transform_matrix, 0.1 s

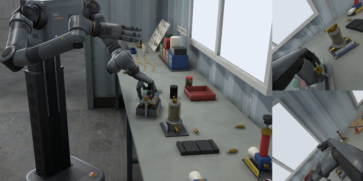R 615 -68 472, -8 97 -22, 100 7 -7, 96, tips 17 -13 122, 29 106 123, 6 107 125, -18 107 121. L 609 80 120, 0 0 -100, -65 -76 0, 33, tips 17 -22 124, 26 -72 125, 6 -72 124, -13 -40 67. Base. Camera 1547 -1156 692, -59 73 -33, 78 63 0
right matrix: 0.052 0.995 -0.083 0.615 0.221 0.069 0.973 -0.068 0.974 -0.069 -0.217 0.472; gripper: 0.096; thumb: 0.017 -0.013 0.122; index: 0.029 0.106 0.123; middle: 0.006 0.107 0.125; ring: -0.018 0.107 0.121
left matrix: 0.760 -0.650 0.003 0.609 -0.650 -0.760 -0.005 0.080 0.005 0.002 -1.000 0.120; gripper: 0.033; thumb: 0.017 -0.022 0.124; index: 0.026 -0.072 0.125; middle: 0.006 -0.072 0.124; ring: -0.013 -0.040 0.067
base: 0.000 0.000 0.000

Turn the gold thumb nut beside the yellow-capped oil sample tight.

right matrix: 0.051 0.995 -0.083 0.614 0.223 0.070 0.972 -0.066 0.974 -0.068 -0.218 0.473
left matrix: 0.762 -0.647 0.001 0.607 -0.647 -0.762 0.003 0.083 -0.001 -0.003 -1.000 0.121
